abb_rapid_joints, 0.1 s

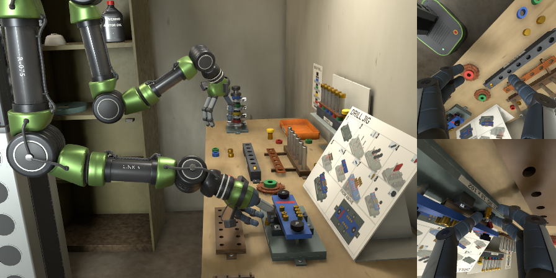R joints -6 -11 92 -42 -18 -94, 562 -155 48, 58 35 -74, -75 59 -30, 20, tips 0 -16 145, 12 27 147, -12 16 147. L joints 5 -1 121 -21 -86 -151, 482 297 201, 0 0 -100, 77 64 0, 78, tips 0 48 146, 12 -47 147, -12 -47 147. Torso joints 766. Base. Camera 410 -1038 531, 2 96 -29, 100 -3 -4
T_ROB_R: MoveAbsJ [-5.6,-10.6,91.6,-41.8,-17.7,-94.2], vmax, fine, tool0;
T_ROB_R: g_MoveTo 20.4;
T_ROB_R: Set_thumb [0.0,-15.7,145.4];
T_ROB_R: Set_index [11.5,27.3,146.6];
T_ROB_R: Set_middle [-11.5,16.4,146.6];
T_ROB_L: MoveAbsJ [5.2,-0.9,121.5,-21.3,-86.0,-150.5], vmax, fine, tool0;
T_ROB_L: g_MoveTo 78.2;
T_ROB_L: Set_thumb [0.0,48.1,145.7];
T_ROB_L: Set_index [11.5,-47.3,146.6];
T_ROB_L: Set_middle [-11.5,-47.1,146.5];
Set_torso [766.2];
Set_base [0.0,0.0,0.0];

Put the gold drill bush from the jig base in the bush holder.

T_ROB_R: MoveAbsJ [-6.0,-10.0,90.2,-44.3,-17.5,-91.5], vmax, fine, tool0;
T_ROB_R: g_MoveTo 20.9;
T_ROB_R: Set_thumb [0.0,-15.6,145.5];
T_ROB_R: Set_index [11.5,27.7,146.6];
T_ROB_R: Set_middle [-11.5,16.2,146.6];
T_ROB_L: g_MoveTo 78.8;
T_ROB_L: Set_thumb [0.0,48.0,145.8];
T_ROB_L: Set_middle [-11.5,-47.5,146.5];
Set_base [-0.1,0.1,0.0];
